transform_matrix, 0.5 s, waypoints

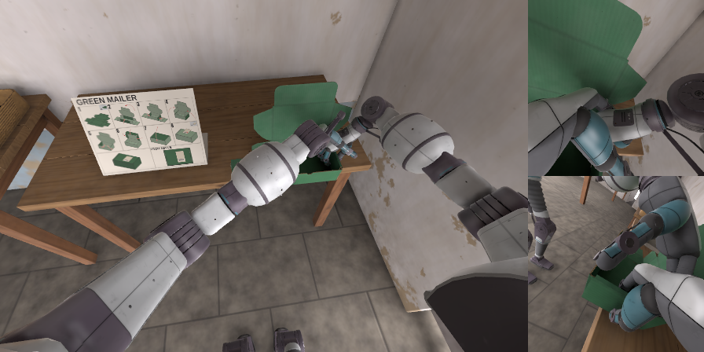R 650 -373 28, -1 -5 -100, 6 100 -5, 5, tips 22 50 152, 30 75 154, 6 76 152. L 642 -379 130, -8 -79 -60, -94 -14 32, 119, tips 21 14 152, 30 -129 154, 11 -126 154. Base. Camera 116 -9 744, 57 -8 -82, -14 -99 0
right matrix: -0.998 0.055 -0.009 0.650 0.056 0.997 -0.054 -0.373 0.006 -0.054 -0.999 0.028; gripper: 0.005; thumb: 0.022 0.050 0.152; index: 0.030 0.075 0.154; middle: 0.006 0.076 0.152
left matrix: 0.341 -0.936 -0.084 0.642 -0.590 -0.144 -0.794 -0.379 0.732 0.321 -0.601 0.130; gripper: 0.119; thumb: 0.021 0.014 0.152; index: 0.030 -0.129 0.154; middle: 0.011 -0.126 0.154
base: 0.000 0.000 0.000

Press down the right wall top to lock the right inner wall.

right matrix: -0.998 0.054 -0.010 0.651 0.055 0.997 -0.053 -0.373 0.007 -0.054 -0.999 0.027; gripper: 0.000; thumb: 0.023 0.058 0.149; index: 0.030 0.068 0.152; middle: 0.006 0.074 0.151
left matrix: 0.362 -0.926 -0.104 0.642 -0.591 -0.142 -0.794 -0.379 0.721 0.349 -0.599 0.122; index: 0.030 -0.130 0.153; middle: 0.000 -0.138 0.153
